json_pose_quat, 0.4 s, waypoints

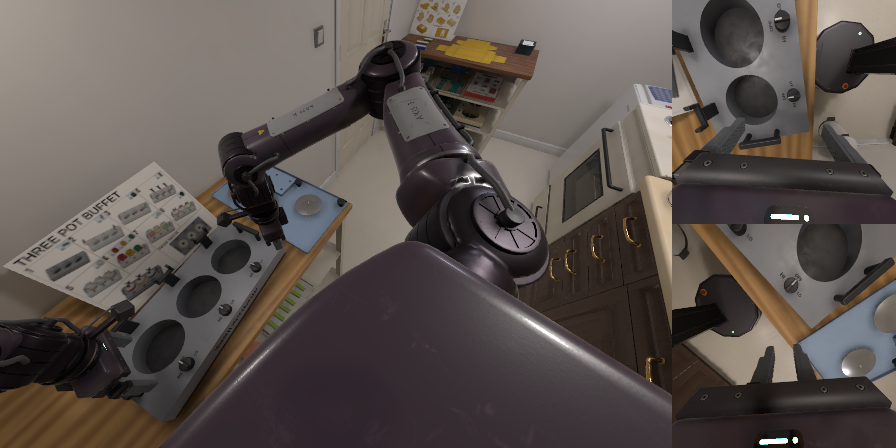R 437 -190 217, 0 0 -100, 92 -39 0, 26. L 435 194 215, 0 -1 -100, -100 -1 0, 110. Base. Head -49 55. Camera 102 -54 761, 37 -43 -82, -76 -65 0
{"right": {"position": [0.437, -0.190, 0.217], "rotation": [0.001, 0.835, 0.550, -0.001], "gripper": 0.026}, "left": {"position": [0.435, 0.194, 0.215], "rotation": [0.003, 0.710, -0.704, 0.002], "gripper": 0.110}, "base": [0.000, 0.000, 0.000], "head": [-0.862, 0.962]}

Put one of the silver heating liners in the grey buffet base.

{"left": {"position": [0.435, 0.194, 0.214]}, "base": [0.005, 0.101, -0.241]}
